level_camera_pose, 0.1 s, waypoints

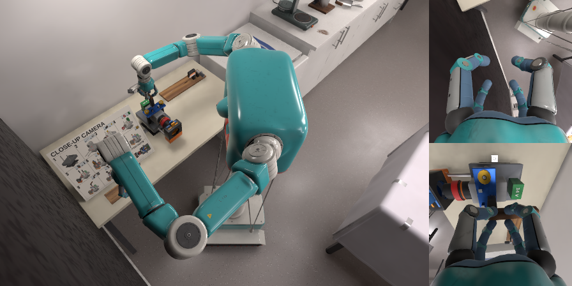R -295 1009 971, -3 99 13, -2 -13 99, 22, tips 0 -16 121, 18 0 122, 0 19 123, -19 0 122. L -233 803 373, 0 100 0, 28 0 96, 53, tips 0 33 123, 33 0 123, 0 -33 123, -33 0 123. Base. Camera 2064, 4 83 56, 100 -4 0
R426752493497599513498487599022t500500500i500500500m500500500r500500500 L442701343500600500528500596053t500500500i500500500m500500500r500500500 B500500500

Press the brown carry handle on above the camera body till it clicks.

R426757493497599513498487599007t500534470i456500448m500454447r546500449 Li500500499r500500499
